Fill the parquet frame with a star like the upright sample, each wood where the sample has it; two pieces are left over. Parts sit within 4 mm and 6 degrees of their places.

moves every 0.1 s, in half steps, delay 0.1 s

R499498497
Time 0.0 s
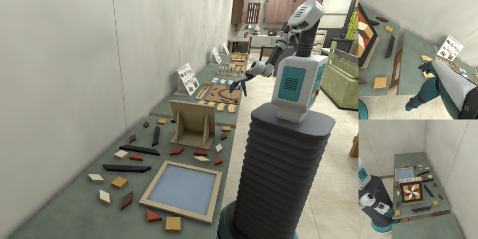C526 R608624609500600500427500568096t515488623i521606624m504606625r487607622l472604602e680518611

hold
Ri501500500r500489501l500498501
Ri502500500m501500500r500458494l502476507
Ri502500500m502500500r502437467l506446496
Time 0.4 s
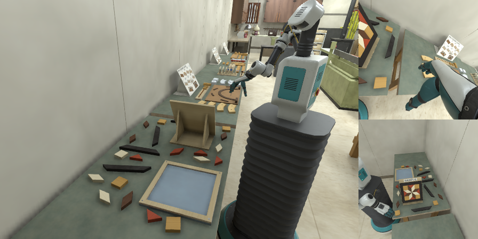C526 R608624609500600500427500568096t515488623i522605624m504606625r487599622l472602603e680518611

Rm502500500r503450448l507439468
Rl505462455
Rl501489465
Rl500500486
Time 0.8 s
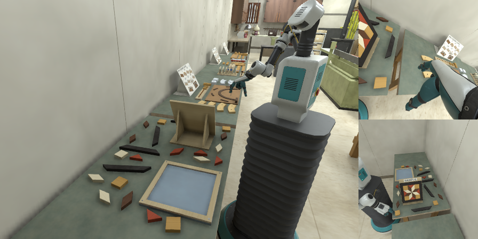C526 R608624609500600500427500568096t515488623i523606624m506606625r490540572l479537570e680518611

Rr500501495l501500495
Rl501501497
R499496502r500500498l501500499
R499494509503500499500r500500499l500501499
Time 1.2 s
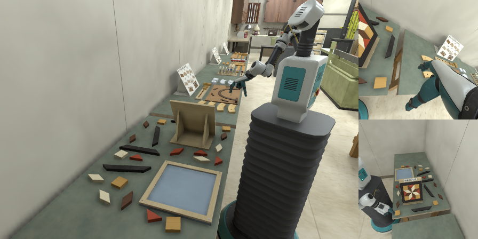C526 R608624609500600500427500568096t515488623i523606624m506606625r490540567l479538561e680518611

R502492517505500499500
R504492525507500500500
R507490535508500498500
R511488541509500496500
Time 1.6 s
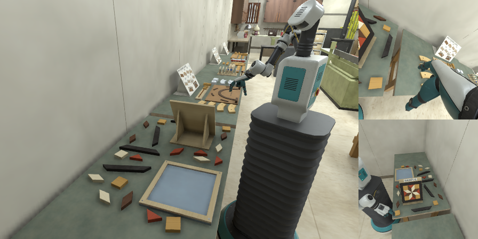C526 R608623614500600503427498568096t515488623i523606624m506606625r490540566l479539560e683519611

R515488546509500496500
R519488551510498494500
R524490558510498494500
R527490560511498493500
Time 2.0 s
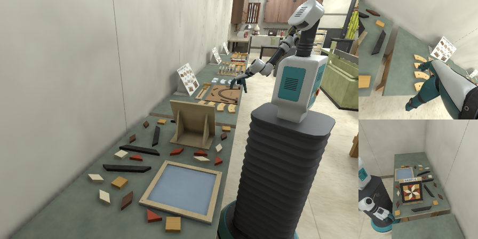C526 R612621624503600509426496567096t515488623i523606624m506606625r490540566l479539560e691524612

R533494561510500492500
R537496559509500489500
R543502560507498488500
R546506555504496489500
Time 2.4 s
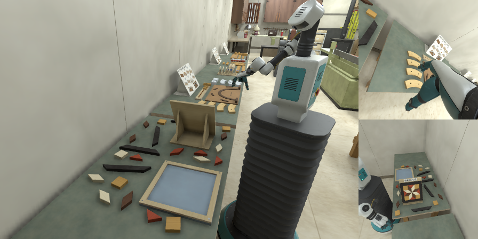C526 R619620637509598515425497567096t515488623i523606624m506606625r490540566l479539560e703532612

R550512553503494488500
R553518548501494487500
R553526540498492487500
R550532534495490488500
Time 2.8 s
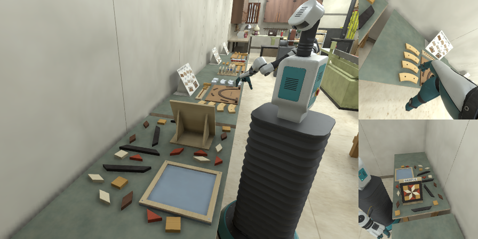C526 R630624647517597516423502564096t515488623i523606624m506606625r490540566l479539560e715545611

R546538525493486489500
R541544517492484490500
R536550510491480492500
R530554504488478493500
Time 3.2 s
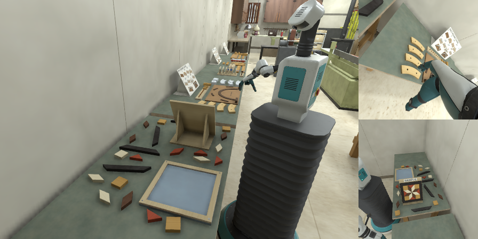C526 R639632652521597513417511555096t515488623i523606624m506606625r490540566l479539560e723562608

R521554496486476496500e514584476
R513556489487474499500e509592473
R504556481486474504500e504600470
R498554480488472505500e497578470
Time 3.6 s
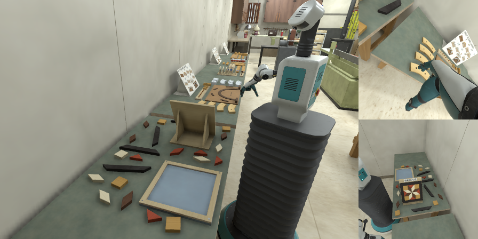C526 R644642652522597508411516542096t515488623i523606624m506606625r490540566l479539560e726580603

R491552476489472507500
R486550473490472508500
R481544473492472509500
R478540471493474512500
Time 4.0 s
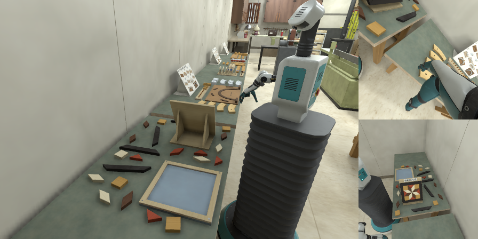C526 R642654646515599504403514520096t515488623i523606624m506606625r490540566l479539560e725595598

R477536472495476513500
R476530474496478511500
R476524477496482511500
R476520477497484510500
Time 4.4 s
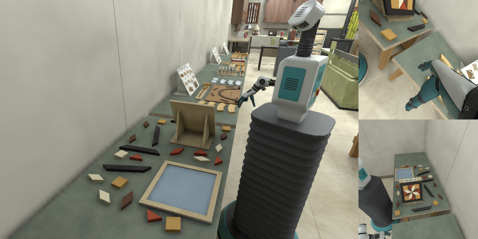C526 R638661642508600502400508505096t515488623i523606624m506606625r490540566l479539560e722606593

R481516482498486508500
R483510485499490506500
R487506490499494506500
R492502493
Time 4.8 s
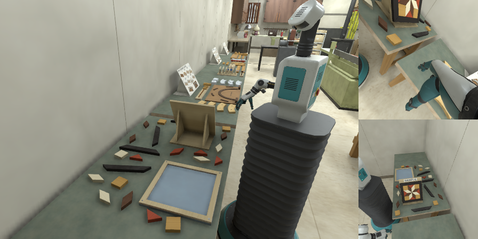C526 R634665638501600500400501495096t515488623i523606624m506606625r490540566l479539560e719612591

hold
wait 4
R497496498
R497494498
hold
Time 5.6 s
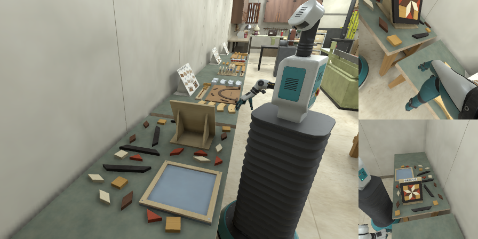C526 R633665637500600500400500495096t515488623i523606624m506606625r490540566l479539560e718612590

hold
hold
hold
B498504503
B494509508
